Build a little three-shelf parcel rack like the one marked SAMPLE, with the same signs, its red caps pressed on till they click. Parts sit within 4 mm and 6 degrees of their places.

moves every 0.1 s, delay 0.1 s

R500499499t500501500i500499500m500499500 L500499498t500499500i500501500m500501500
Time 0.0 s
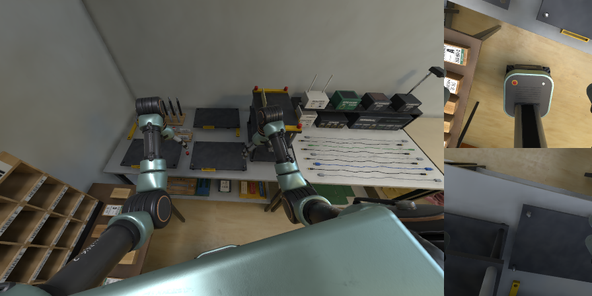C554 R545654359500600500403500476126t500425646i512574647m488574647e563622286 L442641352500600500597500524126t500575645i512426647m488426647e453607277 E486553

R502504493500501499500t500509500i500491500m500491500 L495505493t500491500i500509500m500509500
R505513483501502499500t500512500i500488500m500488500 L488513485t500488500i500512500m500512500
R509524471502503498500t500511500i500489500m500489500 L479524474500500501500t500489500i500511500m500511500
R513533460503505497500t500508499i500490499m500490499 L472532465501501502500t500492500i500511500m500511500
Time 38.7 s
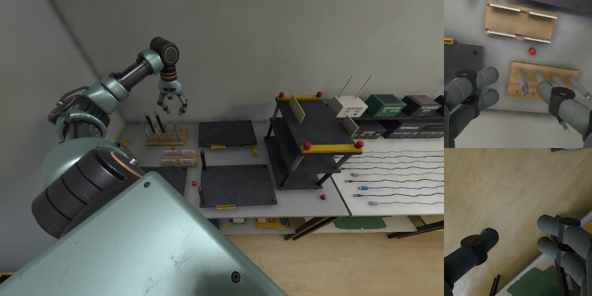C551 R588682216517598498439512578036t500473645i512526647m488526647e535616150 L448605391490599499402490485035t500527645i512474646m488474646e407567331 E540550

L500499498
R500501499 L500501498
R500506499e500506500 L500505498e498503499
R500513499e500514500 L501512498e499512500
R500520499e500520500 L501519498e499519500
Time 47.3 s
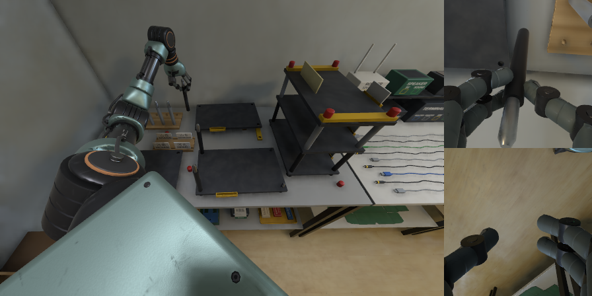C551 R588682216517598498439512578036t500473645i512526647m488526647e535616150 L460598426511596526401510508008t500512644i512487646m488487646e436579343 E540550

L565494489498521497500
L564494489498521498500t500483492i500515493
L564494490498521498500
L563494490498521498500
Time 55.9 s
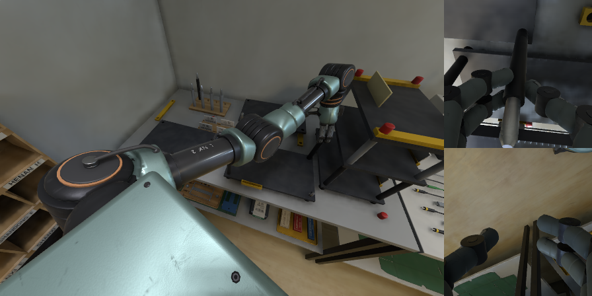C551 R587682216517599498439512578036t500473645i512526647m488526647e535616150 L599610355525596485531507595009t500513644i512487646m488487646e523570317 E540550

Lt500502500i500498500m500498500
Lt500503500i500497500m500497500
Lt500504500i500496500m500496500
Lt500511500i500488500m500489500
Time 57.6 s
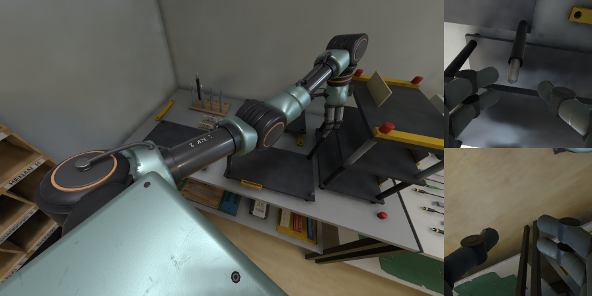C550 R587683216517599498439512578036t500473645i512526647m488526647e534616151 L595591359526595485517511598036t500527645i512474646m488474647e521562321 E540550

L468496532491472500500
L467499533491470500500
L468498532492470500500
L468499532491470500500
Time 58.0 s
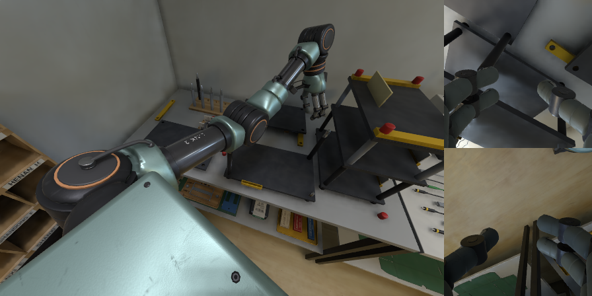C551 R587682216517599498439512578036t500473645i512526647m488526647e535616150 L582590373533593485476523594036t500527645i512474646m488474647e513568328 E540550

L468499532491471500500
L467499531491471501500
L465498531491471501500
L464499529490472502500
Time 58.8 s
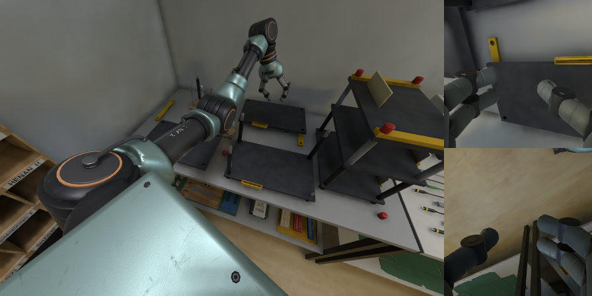C551 R587682215517599498439512578036t500473645i512526647m488526647e535616150 L553590398540591489416541535036t500527645i512474646m488474647e494569342 E540550

L465499525490473503500
L469499521491477503500
L477500514493483503500
L487499507497490502500
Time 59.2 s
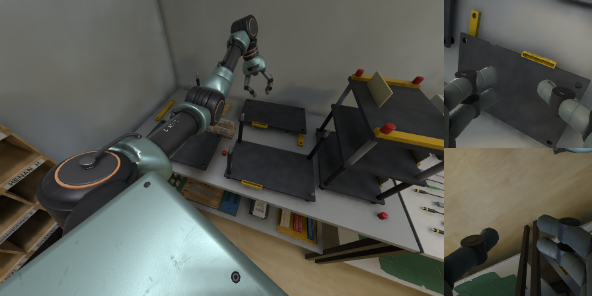C551 R587682215517598498439512578036t500473645i512526647m488526647e535616150 L541590407539591490408540500036t500527645i512474646m488474647e488566345 E540550

L496499501
L500499498500500500500
hold
hold
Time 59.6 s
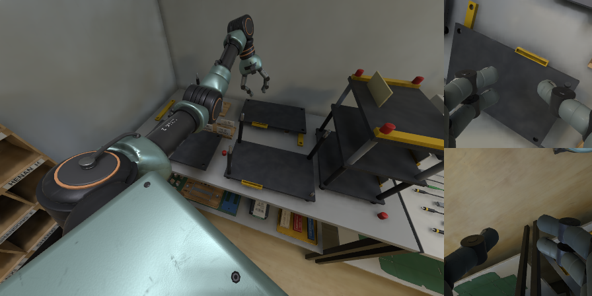C551 R587682215517599498439512578036t500473645i512526647m488526647e535616150 L540590408539591490408539497036t500527645i512474646m488474647e487565346 E540550

L499499499
hold
B503504500
B510514500
B518528500
B524537500
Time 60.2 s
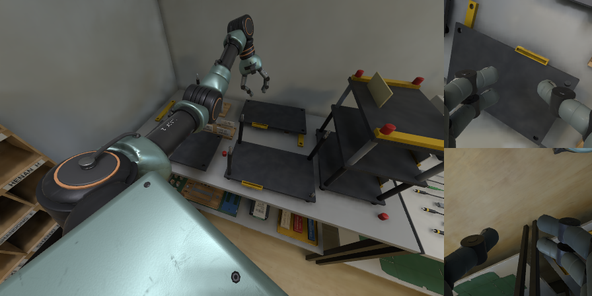C550 R587683217517599498439512578036t500473645i512526647m488526647e534616155 L540589409539592491408539498036t500527645i512474646m488474647e486565350 E540550

B525537500
B520529500
B510515499
hold
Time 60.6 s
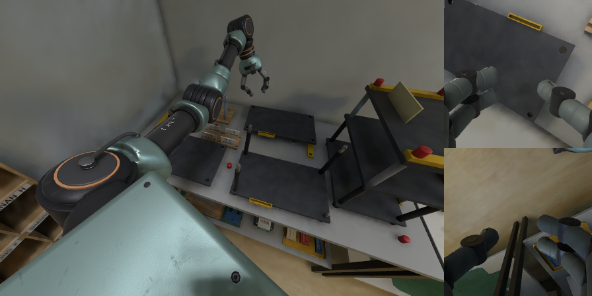C551 R588682214517598497439513578036t500473645i512526647m488526647e535616148 L540592407539591489408539497036t500527645i512474646m488474647e488565343 E540550

hold
hold
hold
hold
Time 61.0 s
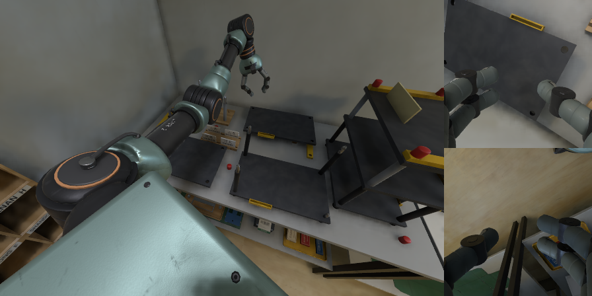C550 R587683216517599498439512578036t500473645i512526647m488526647e534616151 L540590408539592491408539498036t500527645i512474646m488474647e487566347 E540550

hold
hold
hold
hold
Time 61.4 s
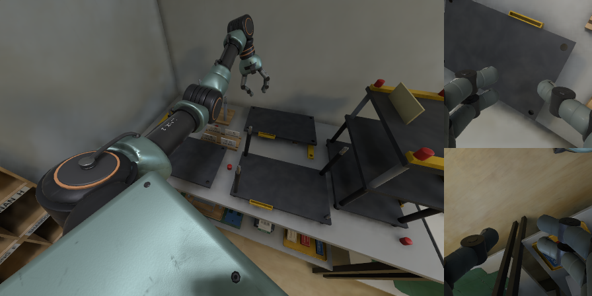C551 R587682215517599498439512578036t500473645i512526647m488526647e535616150 L540590408539591490408539497036t500527645i512474646m488474647e487565345 E540550

hold
L488501504498492500500
L476502508496483500500
L465503512494476499500
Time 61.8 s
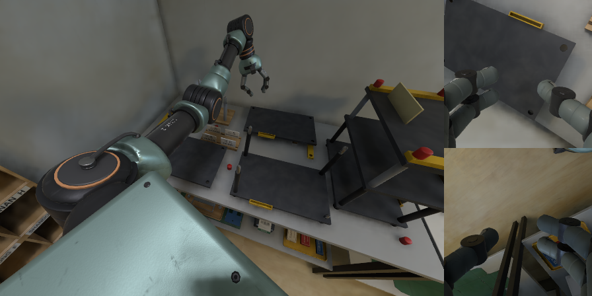C551 R587682215517599498439512578036t500473645i512526647m488526647e534616150 L537591409540591491408539490036t500527645i512474646m488474647e483568346 E540550

L462504513493473499500
L459505515493471499500
L460505514493471499500
L460505515493470500500
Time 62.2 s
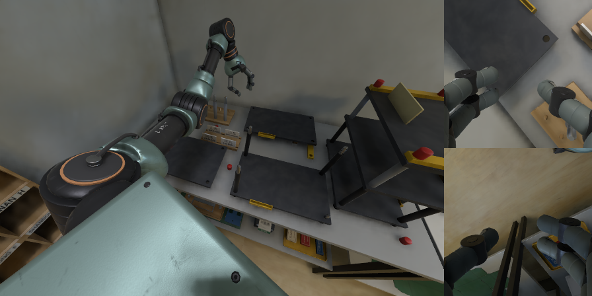C551 R587682215517599498439512578036t500473645i512526647m488526647e535616150 L521593415543590499420537452036t500527645i512474646m488474647e471574348 E540550

L460504515492471500500
L460504514492471499500
L461504514493471499500
L460504514493471500500
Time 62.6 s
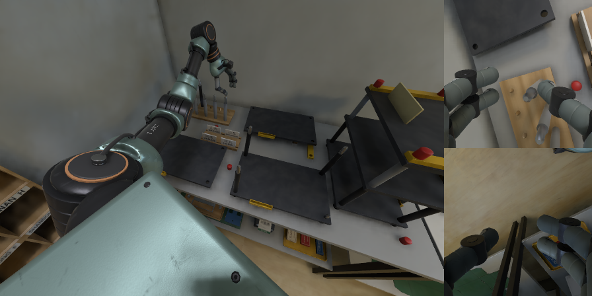C551 R587682215517599498439512578036t500473645i512526647m488526647e535616150 L505595422542590507449530420036t500527645i512474646m488474647e460576348 E540550

L462504514493472500500
L461504515493470499500
L462504514493471499500
L461504514493472500500
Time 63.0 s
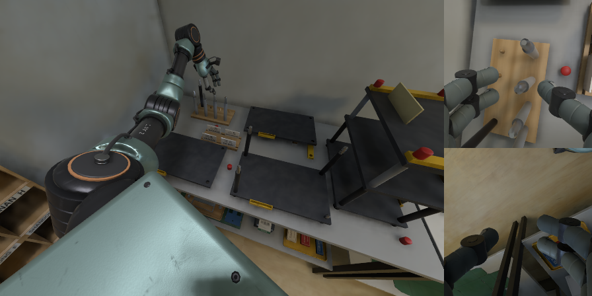C551 R588682215517599498439512578036t500473645i512526647m488526647e535616150 L488597429539591515487521403036t500527645i512474646m488474647e451575348 E540550

L461504514493471500500
L461504515493471500500
L463504514494472500500
L468502512495476500500
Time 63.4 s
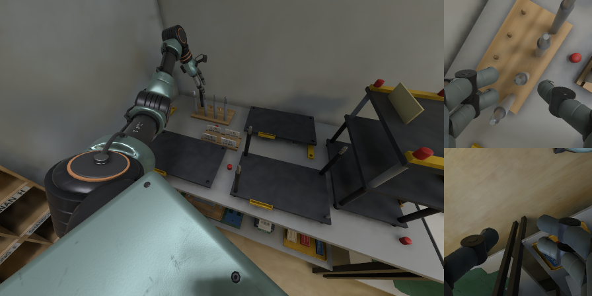C551 R588682216517598498439512578036t500473645i512526647m488526647e535616150 L472600435532593519527510404036t500527645i512474646m488474647e447570349 E540550

L476502508496482500500
L488500503498490500500
L496499500
hold
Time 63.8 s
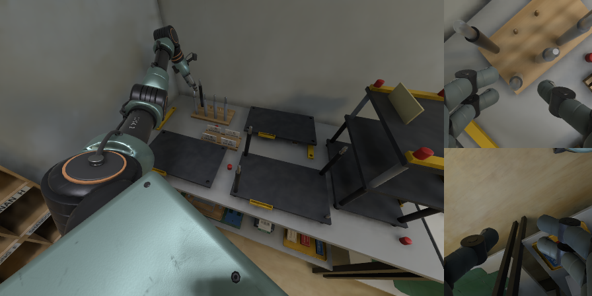C551 R588682215517598498439512578036t500473645i512526647m488526647e535616150 L463601439528594521548505413036t500527645i512474646m488474647e447567349 E540550

hold
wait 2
L501498498
L502497498
hold
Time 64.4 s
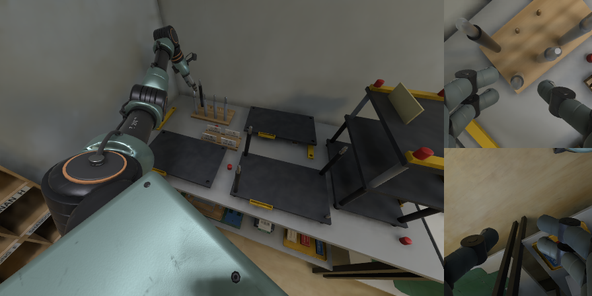C551 R588682216517598498439512578036t500473645i512526647m488526647e535616150 L463601439528594521548506413036t500527645i512474646m488474647e447568349 E540550

hold
hold
L499508498
L499517498
L498524499
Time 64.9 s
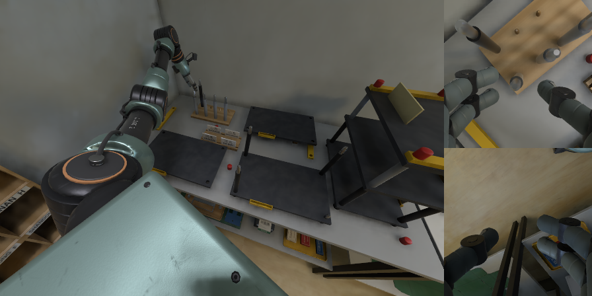C551 R588682216517598498439512578036t500473645i512526647m488526647e535616150 L463603439527594522548506413036t500527645i512474646m488474647e446570349 E540550

L499525499499500500500
L500525498
L501523498
L500521498
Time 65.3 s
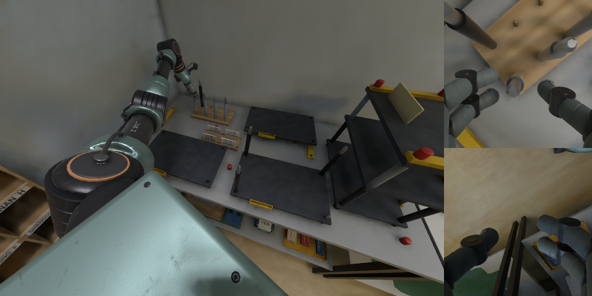C551 R588682215517598498439512578036t500473645i512526647m488526647e535616150 L463614438528594520548505412036t500527645i512474646m488474647e446573348 E540550

L500516499
L500509499
hold
hold
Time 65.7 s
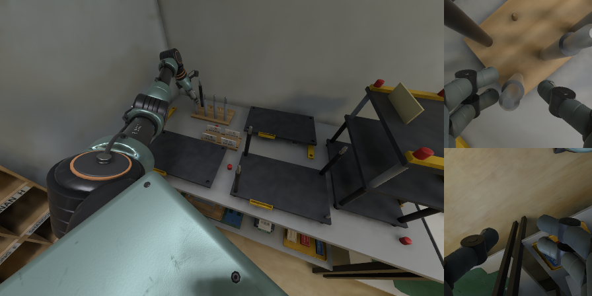C551 R588682215517598498439512578036t500473645i512526647m488526647e535616150 L463621439528594520548505412036t500527645i512474646m488474647e446575347 E540550

Lt500496500i500503500m500505500
Lt500488500i500511500m500512500
Lm500512500
Lt500495500i500510500m500506500
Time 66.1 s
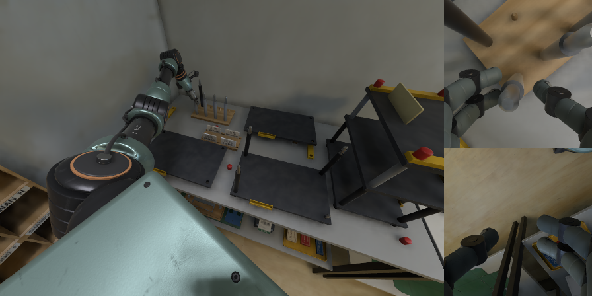C551 R588682215517598498439512578036t500473645i512526647m488526647e535616150 L463620439528594521548505412019t500518645i512482646m488483647e446575347 E540550

Lt500496500i500504500m500504499
Lt500497499m500503499
Lt500488495i500507497m500510496
Lt500480490i500513494m500516493
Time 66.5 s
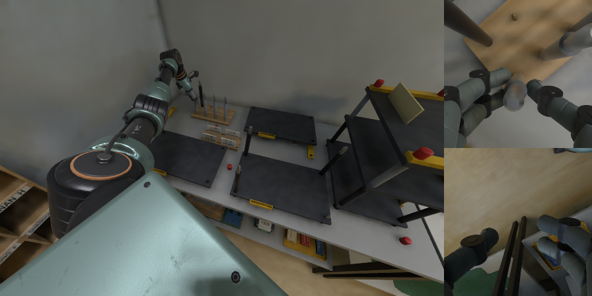C551 R588682215517598498439512578036t500473645i512526647m488526647e535616150 L463620439528594521548505412011t500515645i512486646m488486646e446575347 E540550

Lt500479490i500515494m500518493
Lt500481491m500517493
hold
Li500513494
Lt500483492i500512495m500516494
L500496498t500484493i500511495m500515494
L500487498t500485493
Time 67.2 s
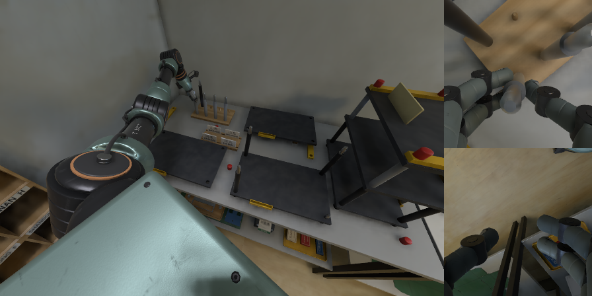C551 R588682215517598498439512578036t500473645i512526647m488526647e535616150 L463620439527594521548505412008t500513644i512488646m488487646e446575347 E540550

L500476497501501500500m500514494
L500470492501505500500i500510496
L498472485500511500500t500487495i500508497m500512496
L497484476500519500500t500486494i500509497m500513495
